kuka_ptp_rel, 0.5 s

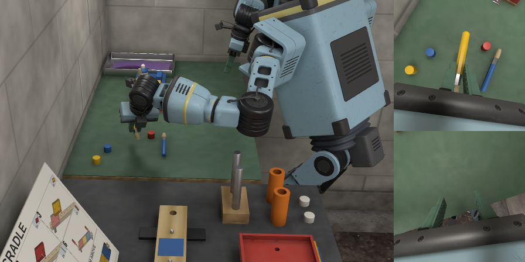R joints 120 -9 -85 111 -100 92 -95, 300 141 141, 21 15 -97, 57 -82 0, 54. L joints 132 128 -99 103 -74 75 122, 253 642 96, 48 -22 -85, -51 -86 -7, 15. Torso joints 408. Base. Camera -816 1535 898, 58 -64 -50, -73 -68 3

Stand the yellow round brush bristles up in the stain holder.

R: PTP_REL {A1 -0.10, A2 -0.01, A3 -0.11, A4 0.02, A5 -0.07, A6 -0.07, A7 0.04}
L: PTP_REL {A1 -2.43, A2 -4.89, A3 5.68, A4 12.72, A5 -10.52, A6 1.84, A7 3.56}
L: GRIP(0.0)
